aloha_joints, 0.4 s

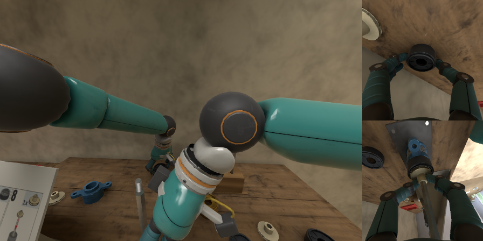R joints 62 33 -66 112 68 -67 -88, 323 68 126, -9 49 -87, -98 10 16, 20, tips 0 -14 144, 12 13 145, -12 33 147. L joints 81 13 -89 31 70 -59 0, 647 122 22, 31 20 -93, -69 72 -7, 60, tips 0 33 147, 12 -38 149, -12 -49 147. Torso joints 474. Base. Head 3 17. Camera 201 5 373, 96 5 -29, 5 -100 0
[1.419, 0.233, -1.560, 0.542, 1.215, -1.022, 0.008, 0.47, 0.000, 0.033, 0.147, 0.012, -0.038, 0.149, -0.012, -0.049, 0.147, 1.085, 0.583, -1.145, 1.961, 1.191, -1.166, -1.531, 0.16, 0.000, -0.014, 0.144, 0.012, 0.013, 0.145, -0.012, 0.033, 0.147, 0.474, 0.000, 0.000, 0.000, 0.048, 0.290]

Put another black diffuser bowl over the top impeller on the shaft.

[1.421, 0.233, -1.559, 0.540, 1.216, -1.023, 0.006, 0.33, 0.000, 0.022, 0.146, 0.012, -0.027, 0.149, -0.012, -0.049, 0.147, 1.083, 0.582, -1.148, 1.957, 1.190, -1.166, -1.536, 0.04, 0.000, -0.010, 0.143, 0.012, 0.003, 0.141, -0.012, 0.033, 0.147, 0.474, 0.000, 0.000, 0.000, 0.050, 0.290]
